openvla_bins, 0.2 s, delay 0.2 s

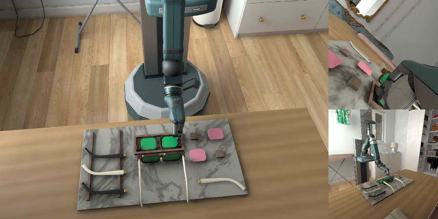R 47 91 933, 0 87 49, 1 49 -87, 0, tips 21 44 80, 17 48 124, 6 43 75. Base. Camera 846, 0 -58 -81

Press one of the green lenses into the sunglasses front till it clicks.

127 129 129 128 128 128 0 128 128 128 128 128 128 128 128 128 128 128 128
